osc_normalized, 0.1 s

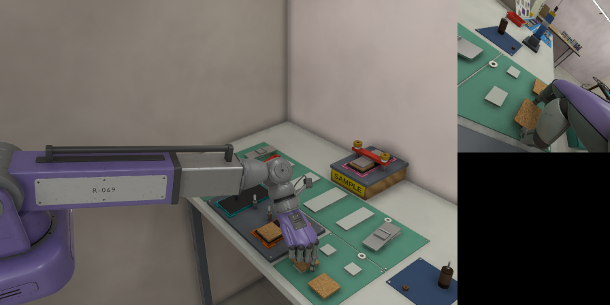R 669 -133 17, 1 0 -100, 8 -100 0, 27, tips 15 13 122, 16 78 123, 7 33 79, -8 29 72, -17 31 63. Base. Camera 287 -789 766, 26 83 -50, 94 -34 -7

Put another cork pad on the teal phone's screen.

[-0.001, 0.022, 0.053, 0.000, 0.000, 0.000, 0.73, 0.000, 0.000, 0.000, 0.000, 0.000, 0.000, 0.000, 0.000, -0.010, 0.001, 0.002, -0.008, 0.000, -0.001, -0.007, 0.000, 0.000, 0.000]
